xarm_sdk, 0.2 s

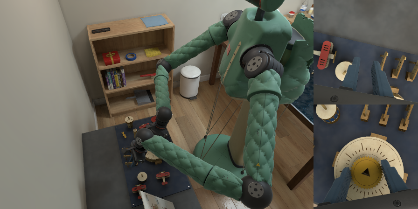R 609 333 81, 31 32 -89, 72 -69 0, 55. L 719 479 127, 37 11 -92, 29 -96 0, 22. Camera 564 1054 1136, 2 -71 -71, -100 1 -3
right.set_servo_cartesian([608.7, 333.0, 81.4, 179.8, -26.7, 46.3])
right.set_gripper_position(422)
left.set_servo_cartesian([719.3, 478.7, 126.7, 179.8, -22.7, 16.9])
left.set_gripper_position(169)

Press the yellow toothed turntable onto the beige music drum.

right.set_servo_cartesian([608.5, 333.3, 81.2, 179.8, -26.7, 46.4])
right.set_gripper_position(347)
left.set_servo_cartesian([719.3, 479.5, 126.5, 179.8, -22.6, 16.9])
